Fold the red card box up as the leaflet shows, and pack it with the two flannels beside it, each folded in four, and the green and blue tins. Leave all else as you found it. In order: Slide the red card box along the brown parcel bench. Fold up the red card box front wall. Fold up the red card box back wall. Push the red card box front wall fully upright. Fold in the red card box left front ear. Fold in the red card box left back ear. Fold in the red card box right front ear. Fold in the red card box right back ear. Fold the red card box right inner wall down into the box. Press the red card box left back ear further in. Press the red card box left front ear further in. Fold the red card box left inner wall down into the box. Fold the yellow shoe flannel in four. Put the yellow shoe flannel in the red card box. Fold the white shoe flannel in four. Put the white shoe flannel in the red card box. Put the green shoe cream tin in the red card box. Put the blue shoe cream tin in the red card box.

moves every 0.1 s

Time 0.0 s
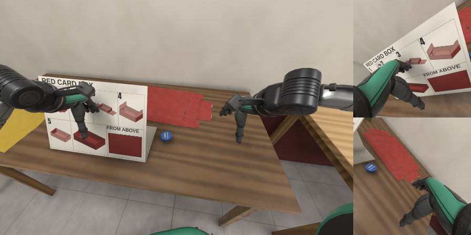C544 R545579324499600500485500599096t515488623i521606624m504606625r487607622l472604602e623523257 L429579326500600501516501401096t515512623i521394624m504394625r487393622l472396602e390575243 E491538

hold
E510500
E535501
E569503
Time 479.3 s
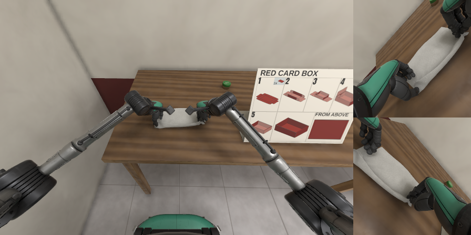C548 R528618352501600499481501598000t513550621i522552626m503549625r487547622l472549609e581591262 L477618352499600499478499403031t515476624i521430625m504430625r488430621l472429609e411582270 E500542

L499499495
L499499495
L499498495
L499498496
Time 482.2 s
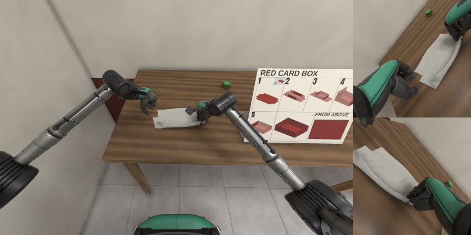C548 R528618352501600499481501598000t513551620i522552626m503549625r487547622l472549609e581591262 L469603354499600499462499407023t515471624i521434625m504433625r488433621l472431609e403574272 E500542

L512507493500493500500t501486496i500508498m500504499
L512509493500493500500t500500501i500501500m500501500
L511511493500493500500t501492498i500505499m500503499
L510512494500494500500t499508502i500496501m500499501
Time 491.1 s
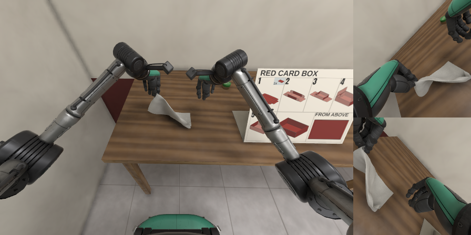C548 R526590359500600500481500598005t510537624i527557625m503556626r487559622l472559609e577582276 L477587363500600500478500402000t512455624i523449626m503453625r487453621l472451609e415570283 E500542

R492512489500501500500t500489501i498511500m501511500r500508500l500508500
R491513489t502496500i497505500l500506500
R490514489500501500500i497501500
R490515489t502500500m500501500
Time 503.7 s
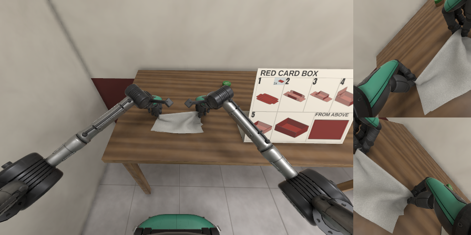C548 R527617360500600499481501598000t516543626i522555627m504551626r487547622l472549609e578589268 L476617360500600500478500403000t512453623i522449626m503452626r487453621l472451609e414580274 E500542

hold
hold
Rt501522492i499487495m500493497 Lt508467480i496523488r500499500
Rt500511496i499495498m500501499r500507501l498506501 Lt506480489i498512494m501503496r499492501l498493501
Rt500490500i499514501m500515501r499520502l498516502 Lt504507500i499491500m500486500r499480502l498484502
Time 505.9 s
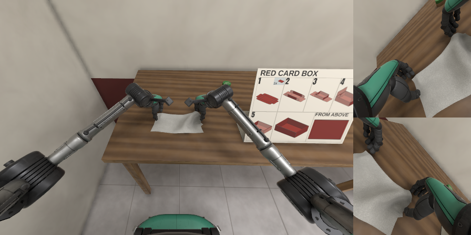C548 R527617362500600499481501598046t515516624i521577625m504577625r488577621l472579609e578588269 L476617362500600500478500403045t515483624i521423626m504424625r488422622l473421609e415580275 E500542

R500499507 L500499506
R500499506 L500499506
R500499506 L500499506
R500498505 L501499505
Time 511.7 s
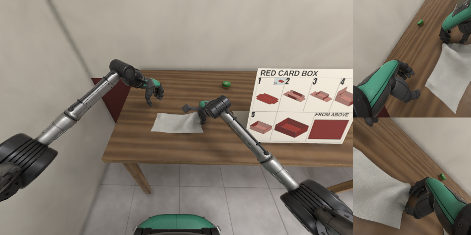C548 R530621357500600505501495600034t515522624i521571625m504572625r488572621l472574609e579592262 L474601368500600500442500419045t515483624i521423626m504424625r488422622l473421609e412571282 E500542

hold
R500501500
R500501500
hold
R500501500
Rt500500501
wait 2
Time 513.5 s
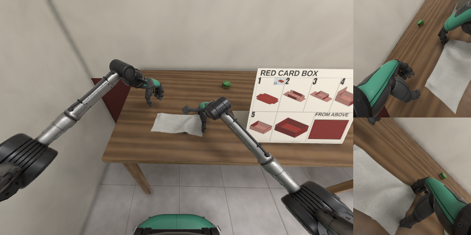C548 R530621355500600504501496600094t516486622i521595626m504595625r488596622l472595607e579592261 L474601368500600500442500419045t515483624i521423626m504424625r488422622l473421609e412571282 E500542

R500500497t499510503
R500500497t499511503
R500501497t500510502
R500502497t500508501
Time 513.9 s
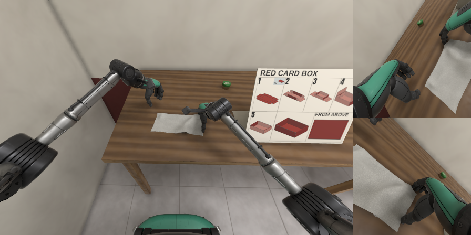C548 R530621354500600504501496600086t515495624i521595626m504595625r488596622l472596606e580593260 L474601368500600500442500419045t515483624i521423626m504424625r488422622l473421609e412571282 E500542

R500502497t500505501r500498500l500499500
R500501497499500500500t501509501i500496500m500497500r500494500l500495502
R500501497t501513502i500493501m500496500r500494500
R500502497t501511501
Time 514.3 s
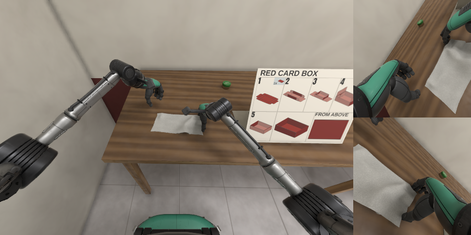C548 R529621352500600502501498600074t515503625i521591626m504592625r488591621l472592608e580593260 L474601368500600500442500419045t515483624i521423626m504424625r488422622l473421609e412571282 E500542

R501501496t500505500i500497500m500497500r500497500l500497501
R501502496t500500499i500500499m500499500
Rm500499500r500497500l500497501
R500501499i500499500m500498500r500496500l500496500
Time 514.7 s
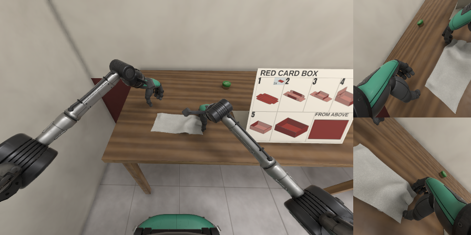C548 R530621351500600502501498600067t515508625i521589626m504590625r488588621l472589609e580593259 L474601368500600500442500419045t515483624i521423626m504424625r488422622l473421609e412571282 E500542

Ri500498500m500497500r500495500l500496500
Rm500497500l500497500
hold
Rt500499500m500498500r500498500l500498500
R500499500
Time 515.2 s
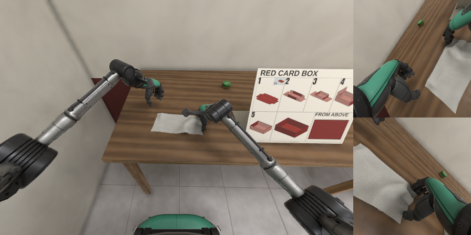C548 R530621351500600502501498600065t515507625i521587626m504587625r488583621l472584609e581593259 L474601368500600500442500419045t515483624i521423626m504424625r488422622l473421609e412571282 E500542

R500495500
R500491500
R500488500t500498500i500502500m500504500r500508500l500504500
R500487500t500492500i500508500m500509500r500514500l500513497
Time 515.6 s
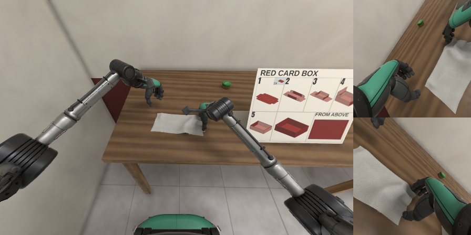C548 R530618351500600503501497600066t515506625i521587626m504587625r488583622l472584609e581593260 L474601368500600500442500419045t515483624i521423626m504424625r488422622l473421609e412571282 E500542

R500487500m500509500l500512497
R500487499
R499487498
R499488496
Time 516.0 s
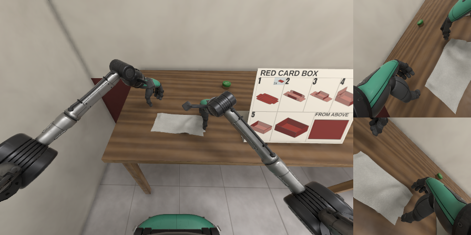C548 R529613350500600503501497600082t515498625i521595626m504595625r488595622l472596606e581592261 L474601368500600500442500419045t515483624i521423626m504424625r488422622l473421609e412571282 E500542

R499490495499501500500
R499493496
hold
hold
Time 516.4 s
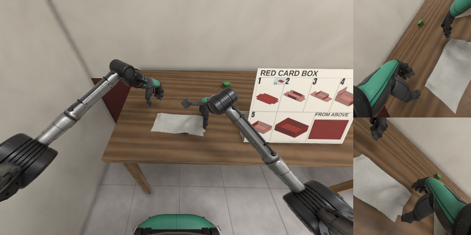C548 R529609349500600502502498600082t515498625i521595626m504595625r488595622l472596606e580592262 L474601368500600500442500419045t515483624i521423626m504424625r488422622l473421609e412571282 E500542

hold
R500499498500496500500t500504500i500496500m500495500r500495500l500487503 L500500500500503500500
R500498495500492499500t500509500i500490500m500490500r500489500 L500500500500505500500
R500498494501491499500t500510500i500489500m500488500r500488500l501490502 L500499500500506500500
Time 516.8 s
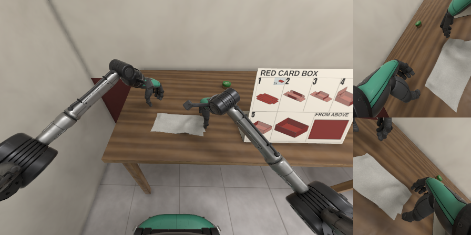C548 R529609348501600502494498600069t515504625i521588626m504588625r488587622l472584609e582591261 L474601368500600500438500422045t515483624i521423626m504424625r488422622l473421609e412571282 E500542

R499497494501491500500t500510500i500489500m500488500r500488500l501494500 L501499500500507500500
R499497494500490500500t500510500i500495500m500495500r500495500 L501500500500507500500
R499498494500489500500t500508500i500495500m500495500r500495500l500497500 L502500499500508499500
R498498494500488499500t500499500i500498500m500498500 L502500499500508499500
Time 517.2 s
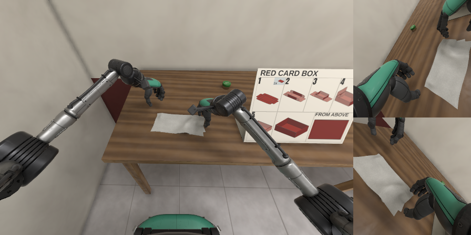C548 R529608345501600503479497598049t515515625i521579626m504579626r488578622l473579609e586590259 L474601368501600500429500429045t515483624i521423626m504424625r488422622l473421609e413570282 E500542

R498498493500488499500t500504499i500494499m500495499 L502500500500508500500
R497498493501487500500t500500499i500499500m500499500 L503500500500509500500
R497499494501487500500t500507499i500497500m500498500 L504501499500510500500
R496499494500486499500t500501500i500501500m500501500 L504501499500510500500
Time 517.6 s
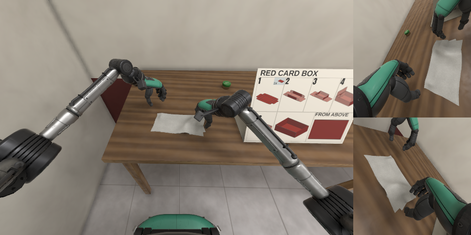C548 R527607342501600505460496592043t515518624i521576625m504576625r488577622l473579609e589589258 L476602368500600500420500440045t515483624i521423626m504424625r488422622l473421609e414569284 E500542

R496499494500486499500 L504501499500510500500
R495499494500485499500 L505501499500510500500
R494499494501485500500 L506501499500510500500
R494499495501485500500t500499500 L506501499500510500500
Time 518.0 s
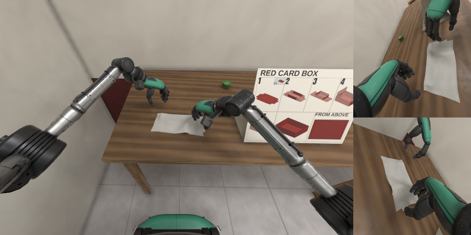C548 R525607340501600506440496580045t515518624i521577625m504577625r488577622l473579609e592587258 L478602368500600500412500452045t515483624i521423626m504424625r488422622l473421609e417568286 E500542

R493500496500485499500 L507502499500511500500
R493500496500485499500 L507502499500511500500
R492500496500485499500 L507502499500511500500
R492500497501485499500 L508502498500511500500
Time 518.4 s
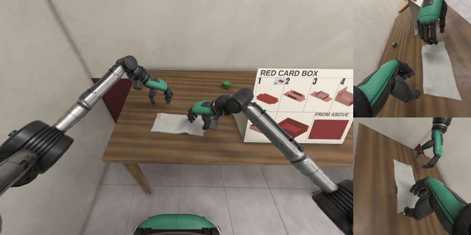C548 R521607338502600507424497564045t515517624i521577625m504577625r488577622l473579609e593585260 L481603367500600500405500468045t515483624i521423626m504424625r488422622l473421609e421567288 E500542

R491500498501485499500 L509503498500510500500
R491501498501485499500 L511503498501510500500
R490501498501485499500 L513504498501510500500
R489501498501485499500 L515505497500510500500
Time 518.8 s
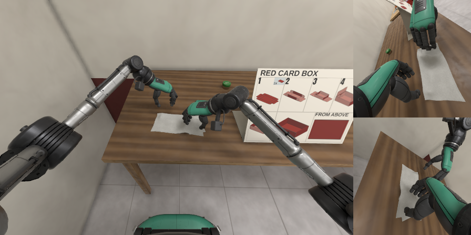C548 R517607338501600509411497545045t515517624i521577625m504577625r488577622l473579609e592584263 L486605366500600500401500483045t515483624i521423626m504424625r488422622l473421609e426566290 E500542

R489502499501486499500 L516506497500510500500
R488503499501486499500 L517506497500510500500
R487503499501486499500 L518507497500510500500
R487504499501487499500 L517508497500509500500
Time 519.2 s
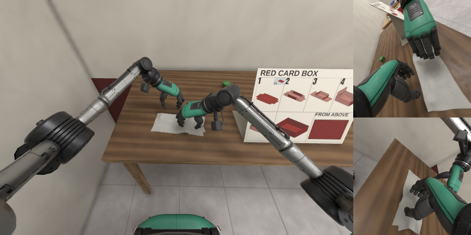C548 R512609337501599511403498525045t515517624i521577625m504577625r488577622l473579609e589583267 L494609365500600500400500498045t515483624i521423626m504424625r488422622l473421609e433565293 E500542

R487504500501488499500 L517508496501508500500
R486505501500489500500 L517509496501505500500
R485505502499491500500 L517511496500502500500
R482509506498495500500 L515513495
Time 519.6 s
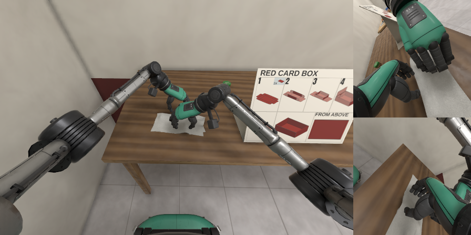C548 R505611338500599511401498510045t515517624i521577625m504577625r488577622l473579609e584583272 L501613363500600500400500504045t515483624i521423626m504424625r488422622l473421609e440564294 E500542

R480515510497498501500 L511515496
R486519509497500501500 L505516497
R495520506 L501515498
R500512502 L500509498
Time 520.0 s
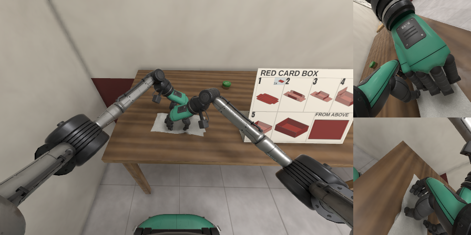C548 R500619341499600507400498510045t515517624i521577625m504577625r488577622l473579609e578584274 L503620362500600500400500504045t515483624i521423626m504424625r488422622l473421609e442567293 E500542

R501504500 L500503499
hold
hold
hold
R500501500 L500501500
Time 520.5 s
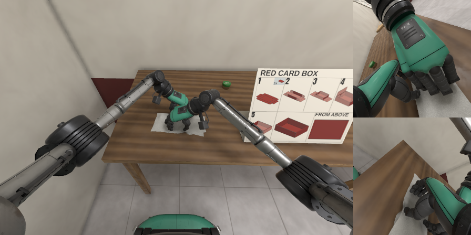C548 R500620341498600508401498510045t515517624i521577625m504577625r488577622l473579609e578584274 L503620362500600500400500504045t515483624i521423626m504424625r488422622l473421609e442567292 E500542

R500503500 L500502500
R500503500 L500503500
R500503500 L500504500
R500504500 L500504500
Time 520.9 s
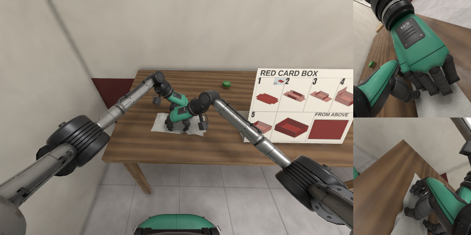C548 R500621342498600508401497510046t515517624i521577625m504577625r488577622l473579609e577584274 L503621362500600501400500504045t515483624i521423626m504424625r488422622l473421609e443567293 E500542

R500504500 L500504500
L500505500t499500500m500499500
hold
Ri500501501
Rt501501501 L499504500
Li501498500
Lm500498500
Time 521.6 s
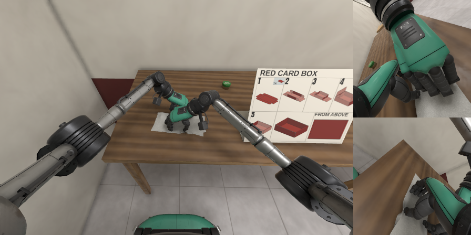C548 R500620342498600508401497510045t515517625i521576626m504577625r488577622l473579609e577584274 L503621363501600501400500504045t515483624i521424625m504424625r488422622l473421609e443567293 E500542

hold
hold
Rt500506500i500494500m500495500r500495500l500496500 Lt500495500i500504500m500504500r500505500l500505500
L499505500
Rt500506499i500494499m500495500r500495500l500496500 Li500504500m500504500r500505500l500505500
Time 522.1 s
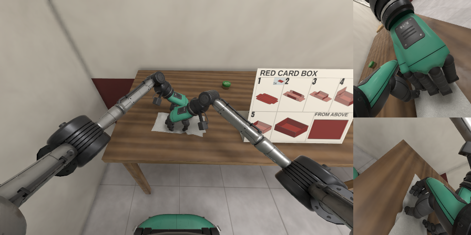C548 R500620342498600508401497510039t514519625i521573626m504574625r488573622l473576609e577584274 L503621363500600501400500504041t515481624i521425625m504425625r488426622l472425609e443567293 E500542

Rt501506499i500493499m500495500r500495500l500496500 Lt500496500i500504500m500504500r500505500l500505500
Rt501505500m500495500r500495500l500496500 Lt500496500i500504500m500504500r500505500l500505500
Ri500496500m500495500r500495500l500496500 L499504500t500496500i500504500m500504500r500505500l500505500
Rt500504500i500497500m500495500r500495500l500495500 Lt500496500i500504500m500504500r500505500l500505500
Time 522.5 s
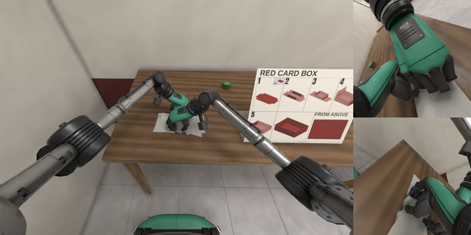C548 R500620342498600508401498510029t515523625i521567625m504568625r488567622l472571609e577584274 L503621363500600501400500504034t515478624i521429625m504430625r488432622l472431609e443567293 E500542

R500504500t500506499i500497500m500495500r500495500l500495500 Lt500495500i500504500m500504500r500505500l500505500
Ri500496500m500495500r500495500l500495500 L499505501t500495500i500504500m500504500r500505500l500505500
Rt501505500m500495500r500495500l500495500 Lt500495500i500504500m500504500r500505500l500505500
Rt501504500i500497500m500495500r500495500l500494500 Lt500495500i500504500m500504500r500505500l500505500
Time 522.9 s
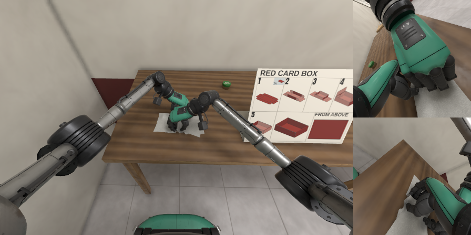C548 R500620342498600508401497510018t515529624i520563625m504561625r488560622l472564609e577584274 L503621363500600501400500504025t515474625i521434625m504436625r488439622l472438609e443567293 E500542

Ri501496500m500495500r500495500l500494500 L499504500t500494500i500504500m500504500r500505500l500505500
R501505500t500504500m500495500r500495500l500494500 Lt500494500i500504500m500505500r500505500l500505500
Rt500504500i500496500m500495500r500495500l500494500 L499505500t500494500i500505500m500505500r500505500l500505500
Rt500504500i500496500m500495500r500495500l500494500 Lt500494500i500505500m500505500r500505500l501505500
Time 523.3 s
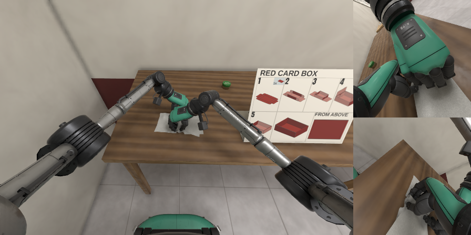C548 R500620342498600508401497510009t514533624i521559625m504554625r488554622l472556610e577584274 L503621363500600501400500504015t515469625i521439625m504441625r488446622l472444609e443567293 E500542

Rt500505500m500495500r500495500l500494500 Lt500493499i500505500m500505500r500505500l501505500
R501504500t501505500i500496500m500494500r500495500l501494500 Lt500493499i500505500m500505500r500505500l500505500
Rt501506500i500496500m500494499r500495500 L499504500t500492499i500505500m500505500r500505500l500504500
R501505500t501507500i500495500m500495499 Li500506500m500506500
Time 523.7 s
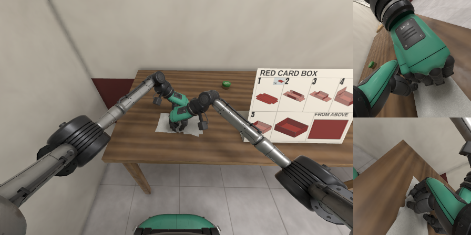C548 R500620342498600508401497510003t514535625i521556626m503550626r488548622l473549610e577584274 L503621362500600501400500504004t516464625i521444626m504446626r488452622l472450609e443567293 E500542

Rt501503499i500495500 L498505501t499494500i500506500m500506500
Ri500494500m501497499 Lt499493499i500507499m500501499
Rt501506498i500496499 Lt499498499i500507498
Rt502516496i500494497m501495497 Lt500488496i499507498m500506498
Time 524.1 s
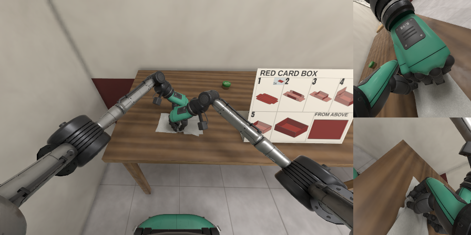C548 R500620342498600508401497510002t514534625i521553626m504550627r488547622l473549610e577584275 L503621363500600501400500504001t516463625i521448626m504447626r488453622l472451609e443567293 E500542

Rt503525492i499490495m501492496 Lt501478492i499512495m500509497
R502505500499500499500t504531488i499486494m501490495 L499505500t502470487i498516493m501510496
Ri499485494
hold
